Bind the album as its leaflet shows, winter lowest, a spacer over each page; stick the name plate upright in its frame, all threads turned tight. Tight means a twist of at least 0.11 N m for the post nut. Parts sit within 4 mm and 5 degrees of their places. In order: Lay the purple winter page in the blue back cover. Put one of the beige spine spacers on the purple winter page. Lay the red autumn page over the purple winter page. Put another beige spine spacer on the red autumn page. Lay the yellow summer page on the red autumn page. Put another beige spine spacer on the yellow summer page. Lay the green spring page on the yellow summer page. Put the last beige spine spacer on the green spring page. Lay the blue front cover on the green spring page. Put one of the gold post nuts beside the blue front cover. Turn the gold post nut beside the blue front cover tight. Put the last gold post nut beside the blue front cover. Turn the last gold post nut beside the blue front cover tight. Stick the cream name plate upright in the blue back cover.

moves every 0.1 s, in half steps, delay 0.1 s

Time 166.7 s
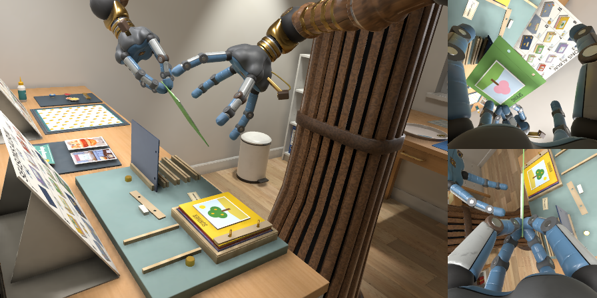C523 R465555482567564463451576542002t500490678i511501679m500511678r490500678e445469604 L495557457432570477532500405195t500610679i610500679m500390679r390500678e578480377

R501504471507506485500i467496476r533499475 L483506541499502502500
R502500486 L495502522
R504498495500502500500
hold
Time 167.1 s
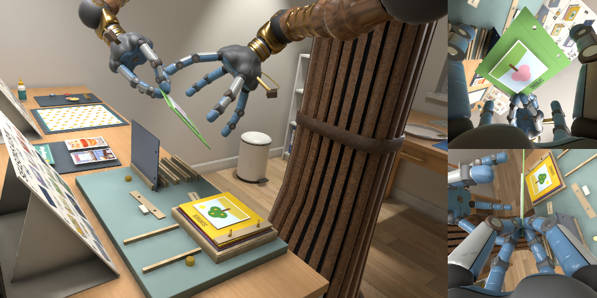C523 R465556476572559463460578548002t500490678i511501679m500511678r490500678e443474594 L491559465432570477531500405195t500610679i610500679m500390679r390500678e570486385

R504498499500500500500
R502500501
hold
hold
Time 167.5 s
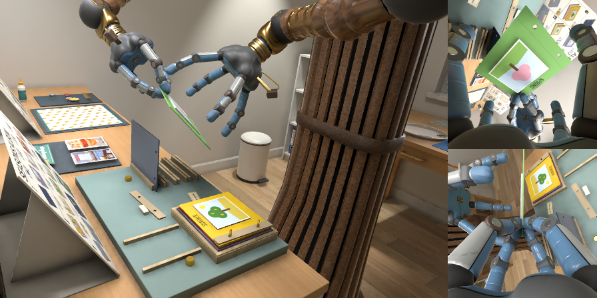C523 R465556476572559463460578548002t500490678i511501679m500511678r490500678e444474594 L491559465432569478531500405195t500610679i610500679m500390679r390500678e570486385

hold
L492510498t500497500i498500501m500503500r502500501
L479522493501500503500t500496501i494500502m500506502r507500502
L475526492503500503500t500499500i498500500m500502500r503500500
